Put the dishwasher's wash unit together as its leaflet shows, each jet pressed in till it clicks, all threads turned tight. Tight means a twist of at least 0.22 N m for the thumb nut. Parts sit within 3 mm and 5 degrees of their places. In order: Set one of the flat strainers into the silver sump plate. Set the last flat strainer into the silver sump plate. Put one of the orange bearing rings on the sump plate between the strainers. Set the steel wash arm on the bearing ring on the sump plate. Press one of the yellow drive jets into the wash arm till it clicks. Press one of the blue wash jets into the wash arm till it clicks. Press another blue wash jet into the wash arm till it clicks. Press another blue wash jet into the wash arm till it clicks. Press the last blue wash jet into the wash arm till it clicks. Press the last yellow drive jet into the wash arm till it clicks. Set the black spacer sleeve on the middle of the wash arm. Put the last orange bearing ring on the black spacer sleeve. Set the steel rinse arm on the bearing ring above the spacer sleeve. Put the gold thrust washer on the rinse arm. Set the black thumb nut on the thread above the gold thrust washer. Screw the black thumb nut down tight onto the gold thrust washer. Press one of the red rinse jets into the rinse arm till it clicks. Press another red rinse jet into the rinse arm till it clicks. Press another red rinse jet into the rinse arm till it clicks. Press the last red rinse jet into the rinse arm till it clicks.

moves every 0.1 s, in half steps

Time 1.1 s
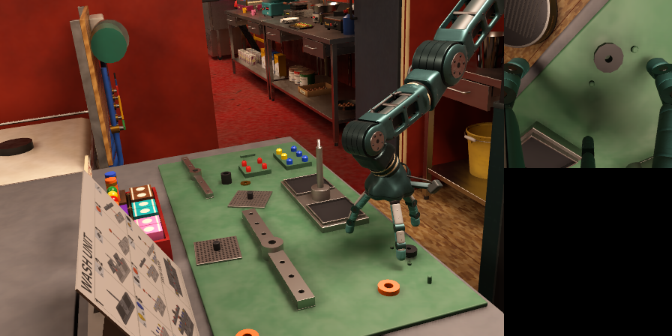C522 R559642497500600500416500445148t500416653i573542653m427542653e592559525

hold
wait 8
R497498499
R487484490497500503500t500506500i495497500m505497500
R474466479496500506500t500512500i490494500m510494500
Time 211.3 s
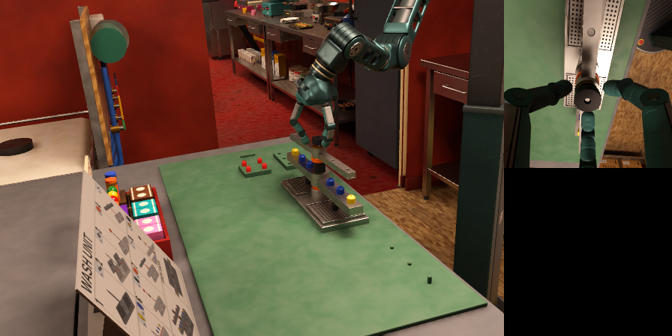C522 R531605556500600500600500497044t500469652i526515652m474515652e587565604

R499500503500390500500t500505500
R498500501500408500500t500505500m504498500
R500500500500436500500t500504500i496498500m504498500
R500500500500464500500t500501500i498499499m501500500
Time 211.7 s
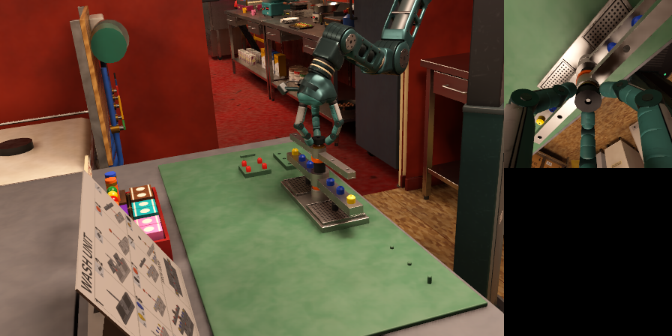C522 R531605556500600500586500552033t500475652i522512653m478512652e587570611

R501500502500484500500t500508497i489493495m510494496
Rt500517493i479488489m520488490
Rt500519491i478487488m521488488
Rt500517492i480489489m519489489
Rt500515493i482489490m517490490
Rt500514494i483490491m516490491
R503498503m516491492
hold
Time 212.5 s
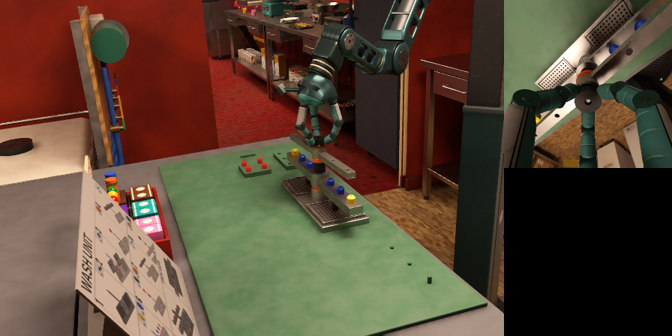C522 R531605556500600500583500555027t500478652i518511651m481511651e587571612

hold
R502498504500516500500t500514494i484491492
R502498504500534500500
R503498503500564500500t500513494i485491492m515491492
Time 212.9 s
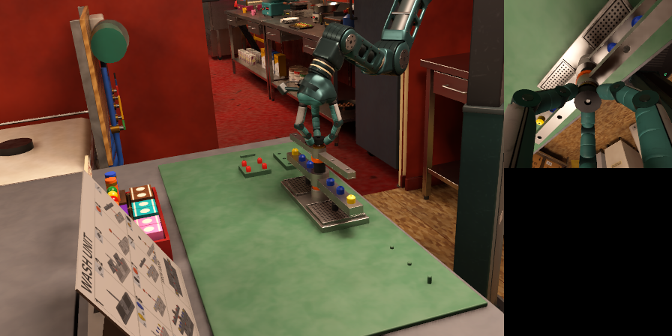C522 R531605556500600500589500546027t500478652i518511651m481511651e587570611

R503498503500590500500i485491493m514491493
R503498501500606500500t500512495i486492493
R503498501500616500500
R503498501500618500500
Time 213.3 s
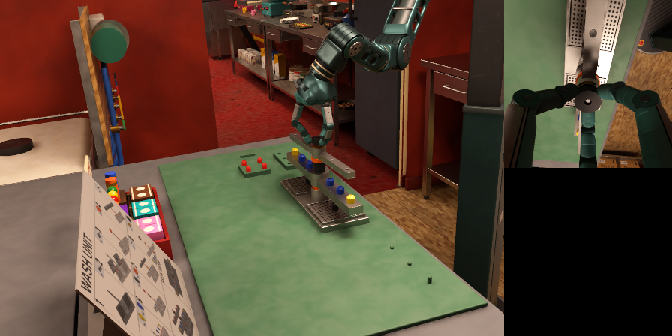C522 R531605556500600499598500478027t500478652i518511651m481511651e587564604

R503498501502618499500
R503498501502614499500i487492493m513492493
R501498502502604499500t500509496i490494495m510494495
R501498502500580500500t500503499i496498499m504498499
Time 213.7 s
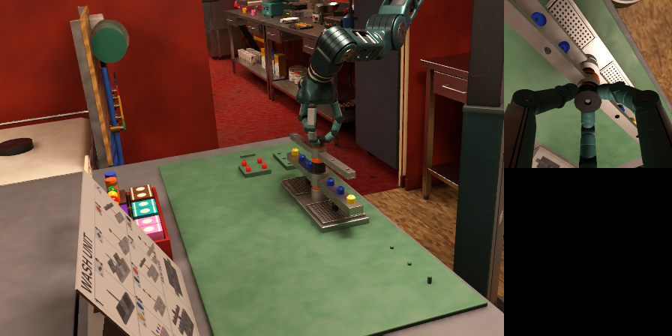C522 R531605556500600500552500415027t500478652i518511651m481511651e580548594

R501498502500548500500t500499500i501500500m499500500
R501498502500510500500t500498500
R501498502500476500500t500498500i501501500m499501500
R500500500500440500500t500498500i502501500m499501500
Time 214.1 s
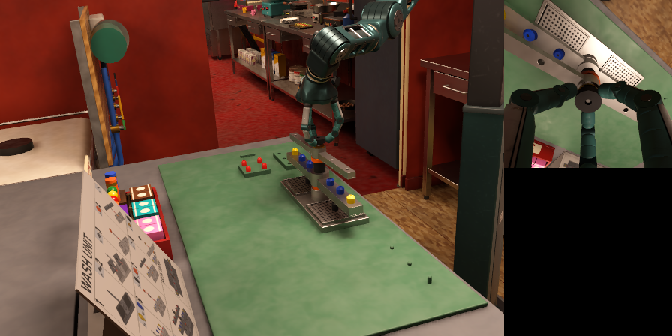C522 R531605556500600500541500409032t500475652i520512652m479512652e578544593

R502500499500412500500t500495500i505503500m495503500
R503500501500392500500t500495500i506503500m495503500
R501500502501384502500t500496500
R499500503501384502500t500498500
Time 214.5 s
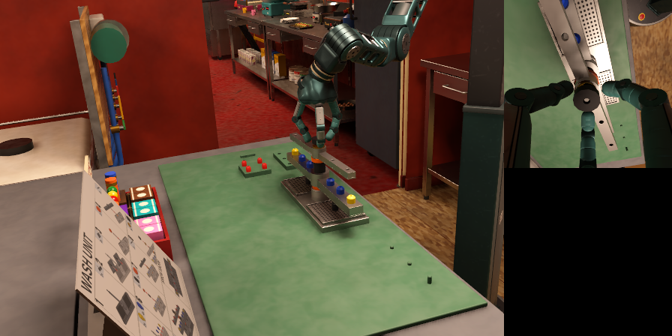C522 R531605556500600500590500457043t500470652i525515652m474515652e585560600

R499500503500384500500t500502500i498499500m502499500
R499500503500388500500t500504500m504498500
R499500503500396500500i497498500
R499500503498422501500t500504500i497498500m504498500
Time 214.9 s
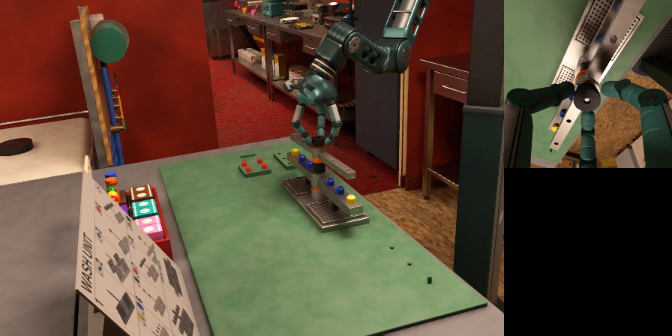C522 R531605556500600501594500533038t500473652i524514652m476514652e588569609

R500500500498450501500t500504500m504498500
R500500500500490500500i497498500
R500500500500524500500t500507497i491495496m509495496
R503500501500562500500t500514493i483490491m518490490
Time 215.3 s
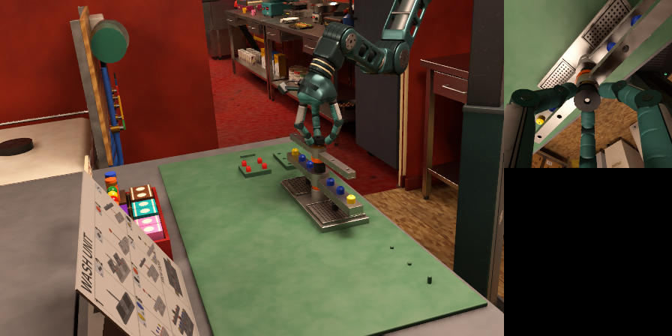C522 R531605556500600500589500546030t500476652i519511651m480512652e587570611

R501500502502590499500t500511495i488493494m514492493
R501500502502608499500t500512495i487492494m515491493
R501498502500616500500t500515493i483490491m518489490
R501498502500616500500t500517492i480488488m522487487
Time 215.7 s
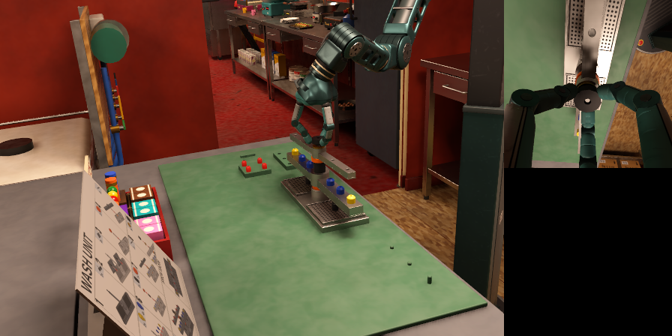C522 R531605556500600500597500477027t500477651i518510650m481511651e587564603

R501498502500616500500t500520490i478487486m524486485
R501498502500612500500t500521489i475486484m526485483
R501498502501604502500t500517492i480488488m521488487
R502498504502580499500t500506498i493496497m508496497
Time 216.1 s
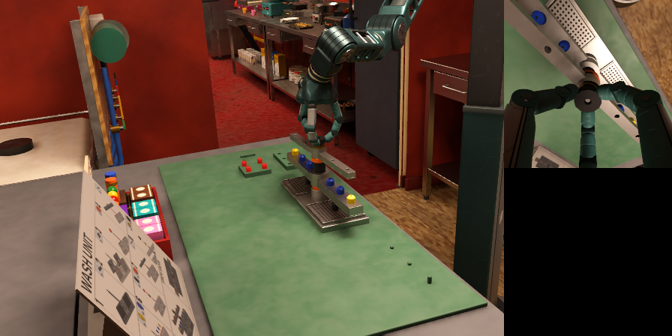C522 R531605556500600499553500415026t500478651i518510650m481511651e580549594

R502498504502550499500t500499500i501500500m499500500
R502498504500512500500t500498500m499501500
R501500502500476500500t500498500i501501500m499501500
R503500501500438500500t500498500i501501500m499501500
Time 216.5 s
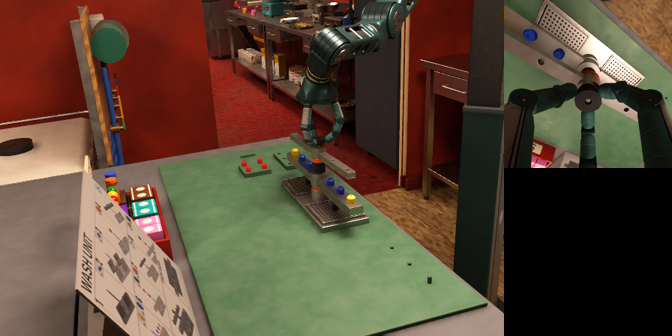C522 R531605556500600500540500408031t500476651i520512651m479512652e578544593

R503500501500410500500t500496500i504502500m496502500
R501502502500392500500t500495501i505503501m494503500
R500500500500386500500t500496501i505503501
R501500502500382500500t500497501m497502501
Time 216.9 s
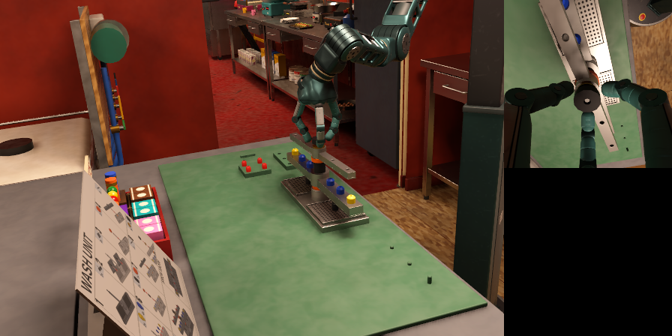C522 R531605556500600500590500457042t500471652i525514652m474515652e585560600

R499500503500384500500t500502501i499499501m501499501
R499500503500388500500t500504501i497498501m503498501
R501498502498398501500t500505500m504498500
R499500503498422501500t500505500i496497500m505497500
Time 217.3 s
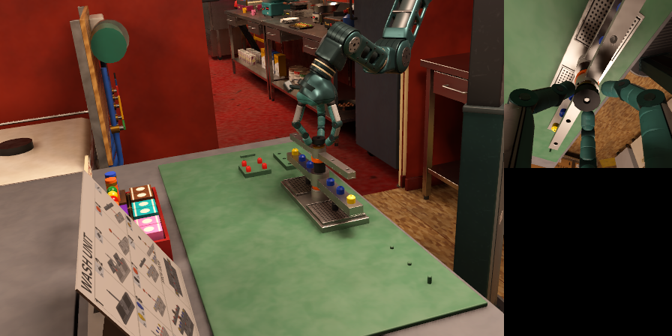C522 R531605556500600500594500534038t500474653i523514653m476514653e588570610

R498500501500448500500t500502499i498499499m502499499
R500500500500474500500t500508497i490494496m510495496
Rt500515493i483490491m517490491
Rt500515493i483490491m518490491
